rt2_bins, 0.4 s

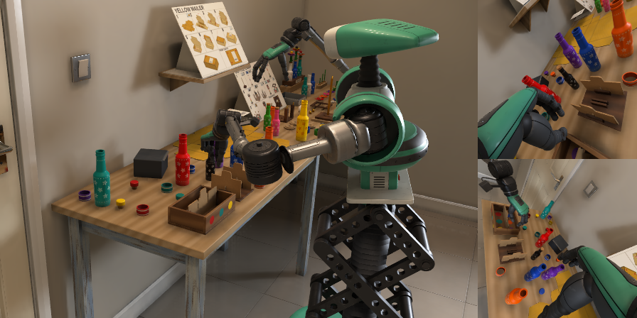R 385 -352 387, -1 0 -100, 88 48 -1, 96, tips 15 -12 123, 21 106 124, 4 106 125, -13 107 122, -28 104 102. L 510 -38 158, 5 -6 -100, -57 82 -8, 18, tips 15 -30 124, 24 -63 126, 7 -63 125, -10 -40 66, -21 -39 59. Base. Camera 122 1591 822, 18 -91 -36, -98 -21 5

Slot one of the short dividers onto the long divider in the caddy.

0 128 128 128 128 128 128 0 128 128 128 128 128 128 128 128 128 128 128 128 128 128 128 124 88 121 130 129 39 207 128 128 128 128 128 128 128 128 128 128 128 128 128 128 128 128 128 128
